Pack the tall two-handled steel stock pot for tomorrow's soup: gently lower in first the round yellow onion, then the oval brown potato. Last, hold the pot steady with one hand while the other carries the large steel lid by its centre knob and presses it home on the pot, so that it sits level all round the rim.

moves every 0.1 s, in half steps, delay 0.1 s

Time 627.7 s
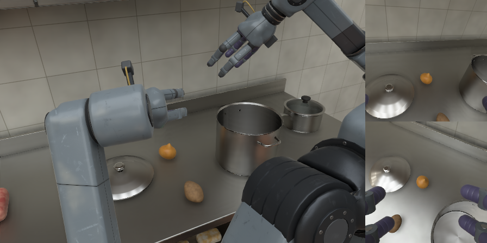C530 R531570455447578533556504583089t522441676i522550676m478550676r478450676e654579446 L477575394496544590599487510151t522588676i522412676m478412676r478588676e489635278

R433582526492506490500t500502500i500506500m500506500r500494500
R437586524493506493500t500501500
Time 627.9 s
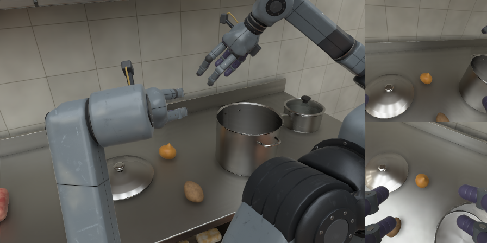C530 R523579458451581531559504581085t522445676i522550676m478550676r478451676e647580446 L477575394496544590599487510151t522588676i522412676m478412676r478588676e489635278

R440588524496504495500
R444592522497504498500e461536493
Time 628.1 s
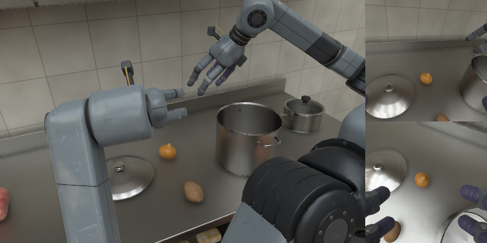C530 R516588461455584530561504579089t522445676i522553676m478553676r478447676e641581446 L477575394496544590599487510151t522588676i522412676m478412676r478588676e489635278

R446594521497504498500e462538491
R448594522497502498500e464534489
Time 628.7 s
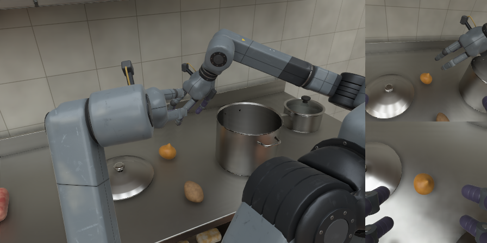C530 R499619468460587529564504577090t522445676i522555676m478555676r478445676e628591443 L477575394496544590599487510151t522588676i522412676m478412676r478588676e489635278

R453594518498502499500
R460592519498502499500
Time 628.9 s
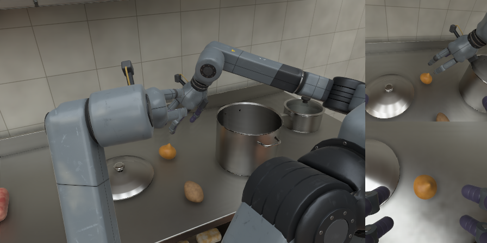C530 R493629470462588528565504576090t522445676i522555676m478555676r478445676e623593442 L477575394496544590599487510151t522588676i522412676m478412676r478588676e489635278

R469590517
R479578512e483534483
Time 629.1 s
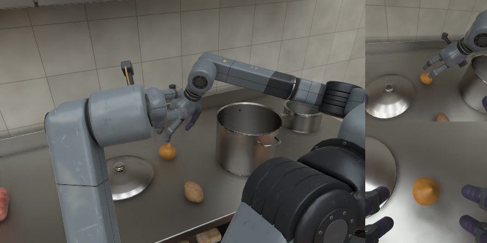C530 R490637472463589528565503576090t522445676i522555676m478555676r478445676e618595440 L477575394496544590599487510151t522588676i522412676m478412676r478588676e489635278

R487560508
R492536504
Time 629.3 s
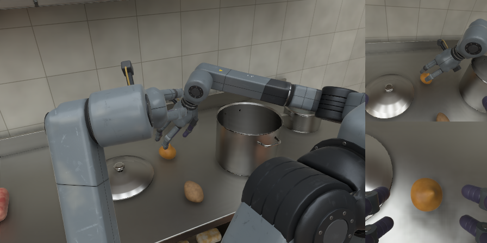C530 R487646473464589527565503576090t522445676i522555676m478555676r478445676e616598438 L477575394496544590599487510151t522588676i522412676m478412676r478588676e489635278

R496516502
hold
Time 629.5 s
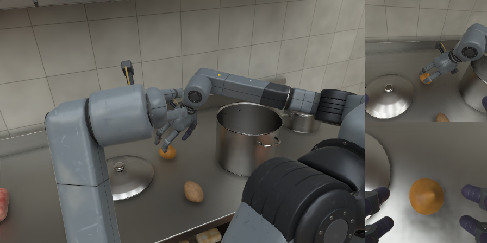C530 R486650474463589527565504576090t522445676i522555676m478555676r478445676e615600437 L477575394496544590599487510151t522588676i522412676m478412676r478588676e489635278

hold
R499512502t500504500i500495500m500495500r500505500
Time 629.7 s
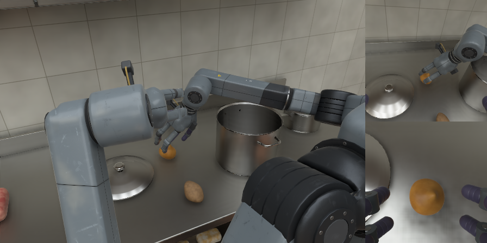C530 R486651474463589528565504576090t522445676i522555676m478555676r478445676e615600437 L477575394496544590599487510151t522588676i522412676m478412676r478588676e489635278

R495526504t500505500
R491544506t500505500i500495500m500495500r500505500
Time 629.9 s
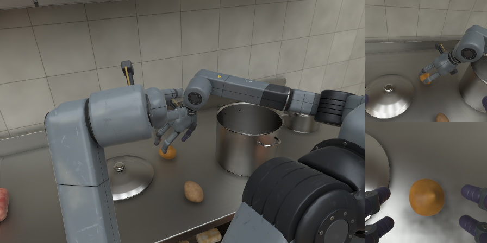C530 R486652474463589528565504576089t522446676i522554676m478554676r478446676e615601437 L477575394496544590599487510151t522588676i522412676m478412676r478588676e489636278

R489554509t500505500i500495500m500495500r500505500
R489550509t500505500i500495500m500495500r500505500
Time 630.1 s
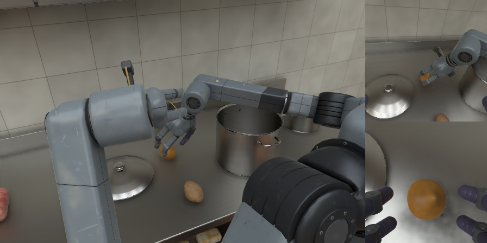C530 R485656475463589527565504576081t522450676i522550676m478550676r478450676e614602436 L477575394496544590599487510151t522588676i522412676m478412676r478588676e489636278

R490538508500500503500t500507499i500489499m500489499r500511499
R493530507t500502500i500498500m500498500r500502500
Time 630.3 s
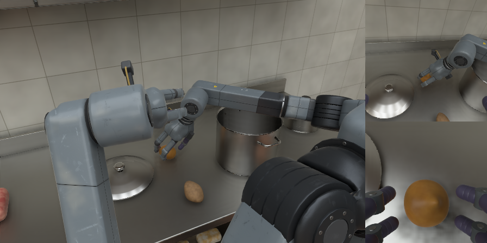C530 R483663476463589527565504576074t522453676i522546676m478546676r478454676e612603434 L477575394496544590599487510151t522588676i522412676m478412676r478588676e489635278

R494522505
R495510504
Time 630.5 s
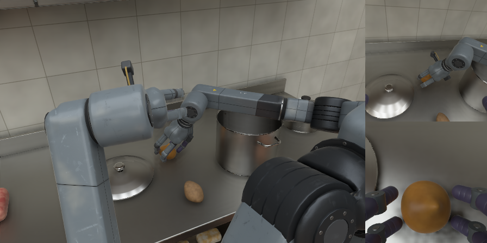C530 R483666477462588527565505576068t522456676i522543675m478543675r478457675e611604433 L477575394496544590599487510151t522588676i522412676m478412676r478588676e489635278

hold
hold
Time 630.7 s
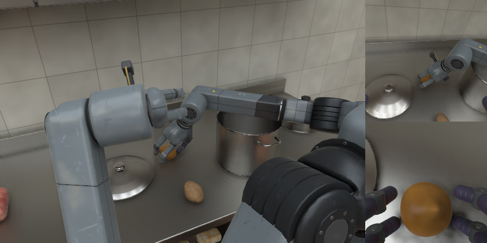C530 R482667477462588527565505576071t522455676i522545676m478545676r478455676e610605433 L477575394496544590599487510151t522588676i522412676m478412676r478588676e489635278

hold
Rt500504500i500496500m500496500r500504500 L500500503t500496500i500504500m500504500r500496500
Rt500505500i500495500m500495500r500505500 Lt500488500i500512500m500512500r500488500
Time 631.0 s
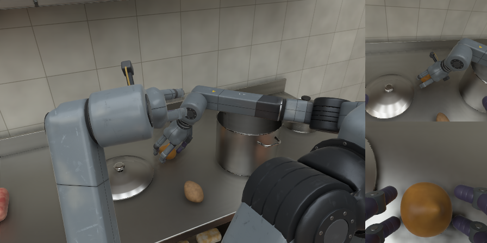C530 R482667477462588528565504576071t522455676i522545676m478545676r478455676e610605433 L477575394496544590599487510151t522588676i522412676m478412676r478588676e489636278

Rt500505500 L499502504t500488500i500512500m500512500r500488500
Rt500505500i500495500m500495500r500505500 L499502504t500491500i500511500m500511500r500489500
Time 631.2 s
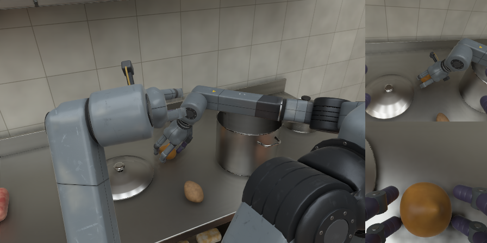C530 R482667477462588528565504576065t522458676i522542676m478542676r478458676e610605433 L477575394496544590599487510145t522582676i522418676m478418676r478582676e489635278

Rt500505500i500495500m500495500r500505500 L500502503t500494500i500511500m500511500r500489500
Rt500505500i500495500r500505500 L500500503498500499500t500495500i500511500m500511500r500489500
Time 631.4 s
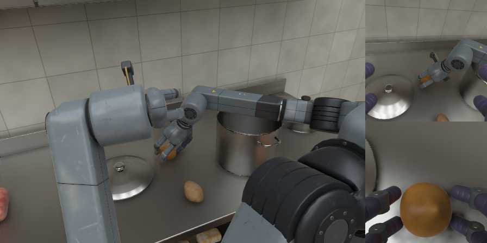C530 R482667477462588528565504576060t522460676i522540676m478540676r478460676e610605433 L477576395496544590599487510129t522575676i522426676m478426676r478574676e488635278

Rt500501500i500495500m500495500r500505500 L501502506t500495500i500511500m500511500r500489500
Ri500495500m500501500r500505500 Lt500493500i500511500m500511500r500489500
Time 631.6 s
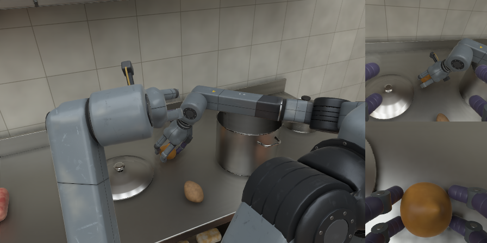C530 R482667477462588528565504576055t522463676i522537676m478538676r478463676e610605433 L477576395497544590599487510119t522571676i522433676m478433676r478567676e488635278

Ri500495500m500501500r500505500 L500502503t500492500i500509500m500509500r500491500
Ri500495500r500505500 L499500504t500491500i500504500m500504500r500496500
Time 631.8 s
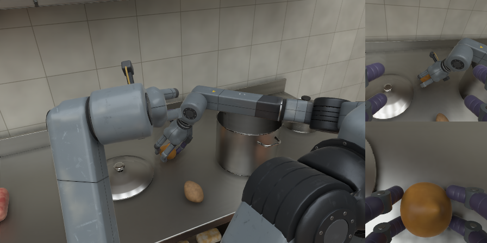C530 R482667477462588528565504576052t522462676i522534676m478538676r478466676e610605433 L477576396497544590599487510109t522567676i522439676m478439676r478561676e488635278

Rt500504499i500496499m500495499r500504499 L499500504t500491500i500503500m500503500r500497500
R500496500t500510498i500488497m500486498r500511497 L499502504t500502500i500503500m500503500r500497500
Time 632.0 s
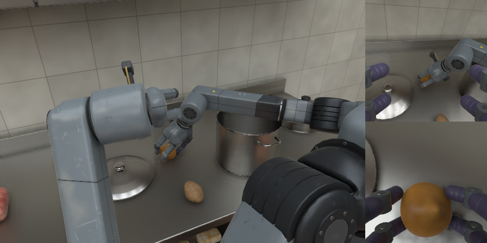C530 R482667477462588528565504576052t522462676i522533676m478538676r478467676e610605433 L477576396497544590599487510100t522563676i522443676m478443676r478557676e487635278

R500480500t500515496i500480494m500479495r500519494 L499502504499498502500t500498500i500512499m500512499r500488499
R500460500t500516496i500479494m500478495r500521494 L500502503t500497500i500501500m500501500r500499500
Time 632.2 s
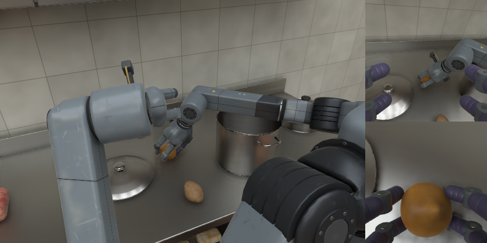C530 R482667477462588528565504576049t522464676i522532676m478537676r478468676e610605433 L477576397497544590599487510094t522558676i522445676m478445676r478555676e487634278

R504434498i500481494 L502500501498500499500t500493500i500505500m500505500r500495500
R511416495500502500500 L500500503t500497499i500495500m500495500r500505500
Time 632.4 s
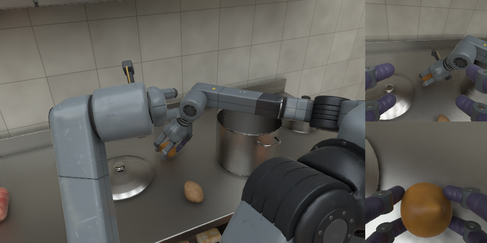C530 R482663477462588528565504576046t522465676i522530675m478536676r478470675e611603434 L477577397495545589599488511088t522558676i522451676m478451676r478549676e487634278

R519406494r500518494e519474518 L500500503t500499500
R530408492498504499500m500479494e525478517 L500502503
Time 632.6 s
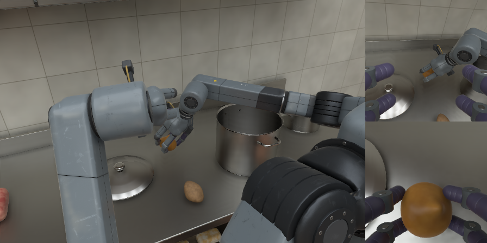C530 R483654477462588528566505575046t523465676i522530675m478536676r478470675e612600436 L477577397496545589599487511085t522554676i522450676m478450676r478550676e486633278

R544408489498506499500 L500500503
R555410487498508499500 L500502510
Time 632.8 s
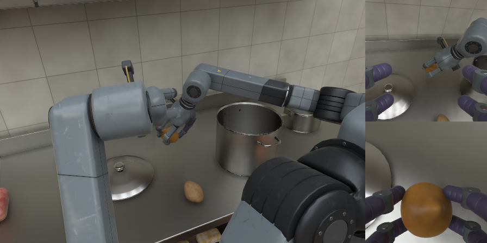C530 R486644476462588528567505575046t523465676i522530675m478536675r478470675e615598438 L477577398496545589599487511089t522555676i522447676m478447676r478553676e486633278

R561412486498510499500 L495516538493498500500
R565418487500510497500 L491532569487496498500
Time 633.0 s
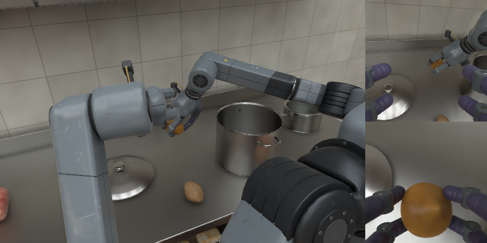C530 R492634474463588529569505573046t523465676i522530675m478536675r478470675e620595440 L476577399496545589599487511089t522555676i522446676m478446676r478554676e485633278

R572426491498512496500 L492544585485494497500
R577432495497514498500 L495550587482494497500
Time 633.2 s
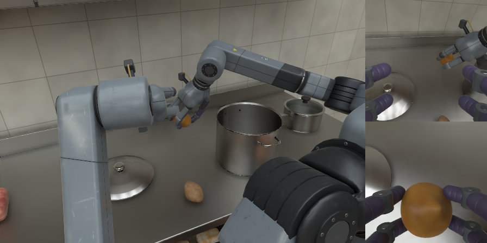C530 R499625473464588531571504570046t523465676i522530675m478536675r478470675e625592442 L476581406495550587598487513089t522555676i522446676m478446676r478554676e478627279

R584438498497514498500e554488510 L507556581478494497500
R590448500497516498500 L518562569476492496500
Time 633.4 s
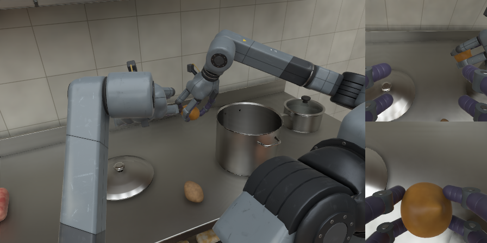C530 R505619472466589532574505567046t523465676i522530675m478536675r478470675e631590444 L475585413494554584598486515089t522555676i522446676m478446676r478554676e470619281

R584466502497516498500 L524560546479492495500
R571480503498514496500 L525554527482494497500
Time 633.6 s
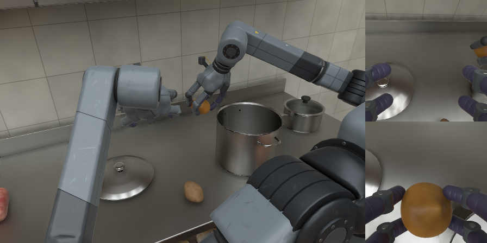C530 R515613472468589532577505563046t523465676i522530675m478536675r478470675e638589445 L476592422493562578597487519089t522555676i522446676m478446676r478554676e461607284

R565488504498514496500 L529552518482494497500e468438524
R575494508498516499500 L538556505479494495500e476458532
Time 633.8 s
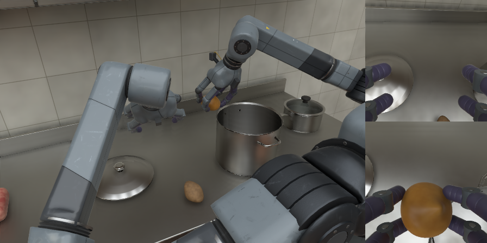C530 R525610473471589534582505558046t523465676i522530675m478536675r478470675e643589445 L479600426491569572596487524089t522555676i522446676m478446676r478554676e457599287

R590500511498518499500 L550564491477492494500e492510546
R599502513497520498500 L563568480476492496500e500536549
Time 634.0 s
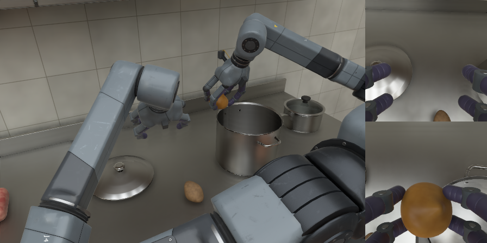C530 R533609473473590535585505553046t523465676i522530675m478536675r478470675e650589445 L482607427490575566595488528089t522555676i522446676m478446676r478554676e454594290

R599502513497520498500 L568568472476492496500e504536547
R579502509497518498500 L562566467475492494500e506536543
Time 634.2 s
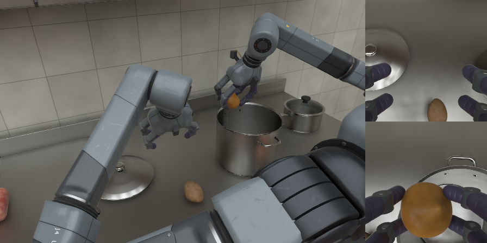C530 R544609475476590537589505546046t523465676i522530675m478536675r478470675e658589444 L489615425490581558594489532089t522555676i522446676m478446676r478554676e454598296

R554502506498512496500 L560566466475494495500e511542544
R527500504500506497500 L555570470476494496500
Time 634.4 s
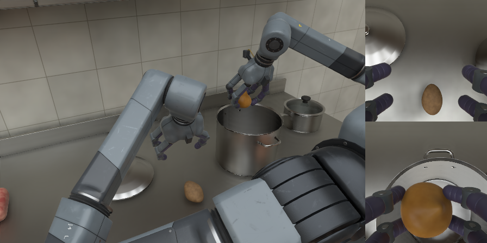C530 R553610476479590537592505540046t523465676i522530675m478536675r478470675e666589442 L496622421490586550593490536089t522555676i522446676m478446676r478554676e455602300

R509500501 L548576477481494496500
L534578490485496497500
